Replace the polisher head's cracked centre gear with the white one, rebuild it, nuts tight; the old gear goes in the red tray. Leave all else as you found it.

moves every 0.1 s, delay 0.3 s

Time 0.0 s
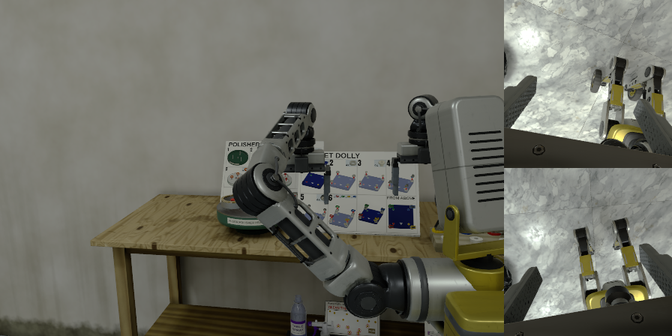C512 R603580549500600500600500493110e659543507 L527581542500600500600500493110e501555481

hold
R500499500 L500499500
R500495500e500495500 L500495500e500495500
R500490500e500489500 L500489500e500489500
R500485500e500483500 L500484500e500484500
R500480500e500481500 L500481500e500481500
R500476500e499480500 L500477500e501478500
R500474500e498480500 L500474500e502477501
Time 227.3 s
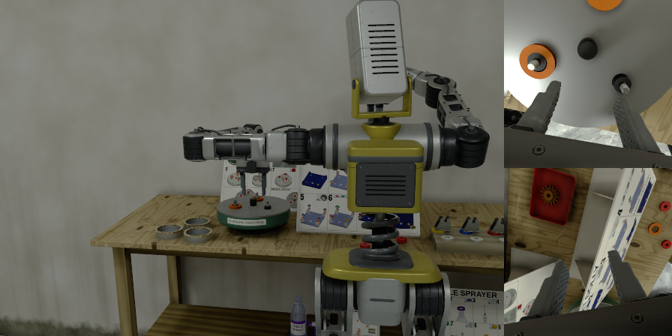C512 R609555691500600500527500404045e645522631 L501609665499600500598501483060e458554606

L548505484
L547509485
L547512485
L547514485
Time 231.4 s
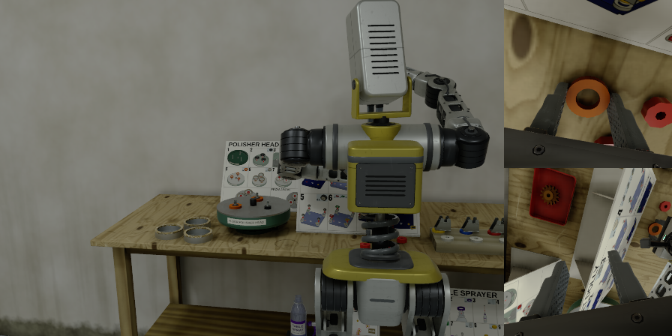C512 R609555691500600500527500404045e644522631 L599643632500600500598500483045e530581652

L476480508
L465480512e463482502
L457482515e455481498
L454482517e450482493
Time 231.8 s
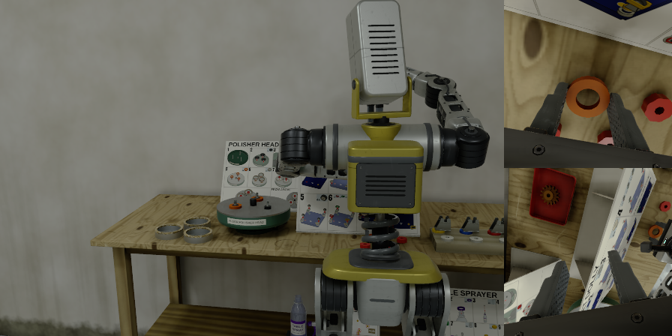C512 R609555691500600500527500404045e644522631 L596638633500600500598500483045e527578653

L453482517e449483488
L452482517e450483483
L452482517e452481479
L453482517
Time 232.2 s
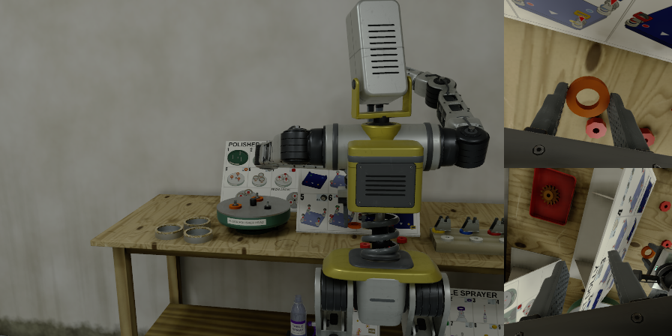C512 R609555691500600500527500404045e645522632 L579630640501600500598499483045e507571652

L453482517
L453482517
L453482517
L453482518
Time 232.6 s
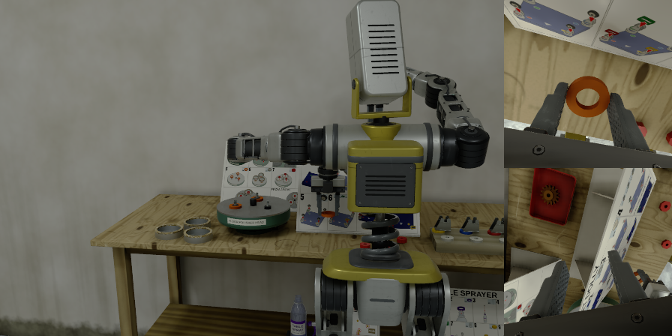C512 R609555691500600500527500404045e645522631 L558622647501600500598499483045e486563643

L453482518
L452483517
L453485517
L457493516
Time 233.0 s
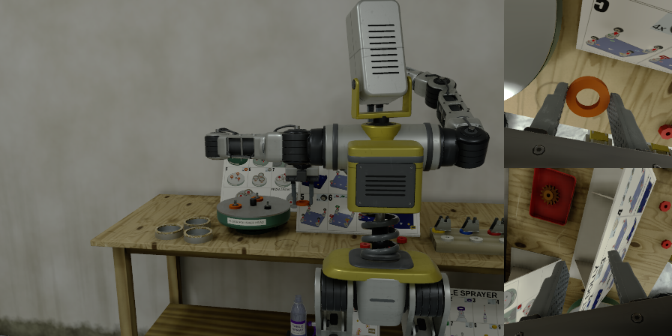C512 R609555691500600500527500404045e645522631 L537614655501600500598499483045e470557629

L463502513
L475515509
L487524505
L496522502
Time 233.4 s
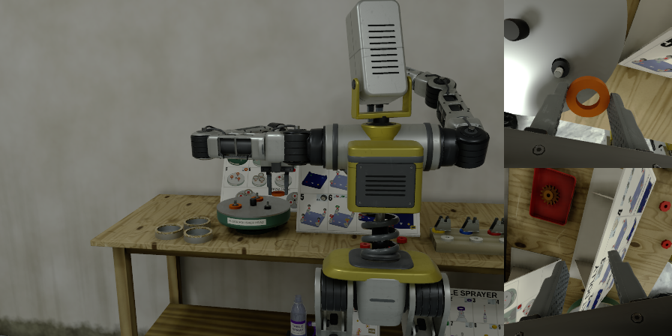C512 R609555691500600500527500404045e645522631 L517608663501600500598499483045e462554616

L499514500
L500507500
hold
hold
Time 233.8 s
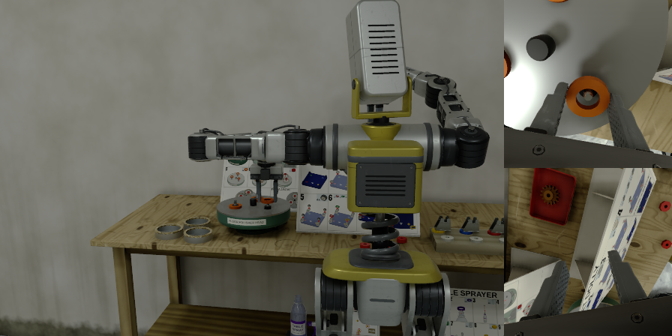C512 R609555691500600500527500404045e645522631 L510616665500600500598500483045e461555613

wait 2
L501501500
L501503500
L500504499
L500505499
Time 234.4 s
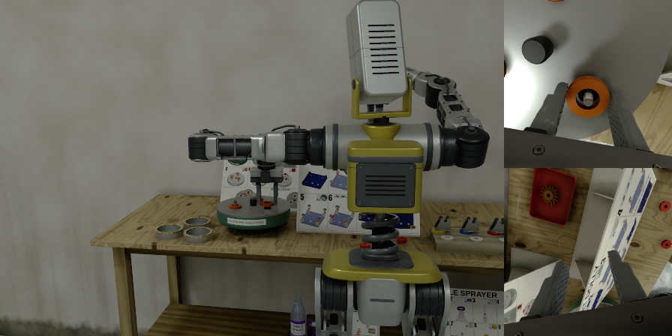C512 R609555691500600500527500404045e645522631 L510617665500600500598500483045e461556613

L500505500
L500504501
L500504500
L500504500
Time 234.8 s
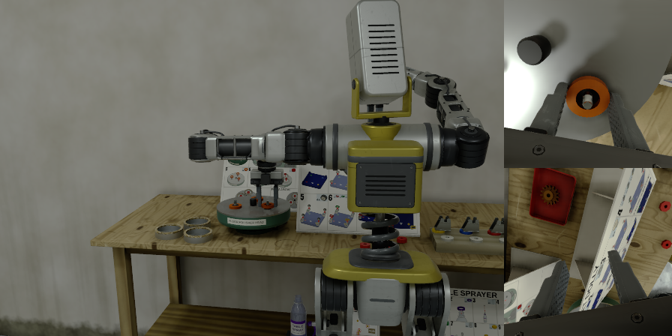C512 R609555691500600500527500404045e645522631 L510619665500600500598500483045e461556613

hold
hold
hold
L500501500500500500515
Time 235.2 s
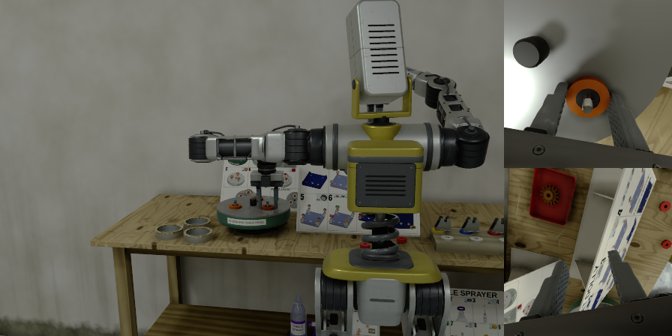C512 R609555691500600500527500404045e645522631 L510621665500600500598500483045e461556613

hold
hold
hold
hold
hold
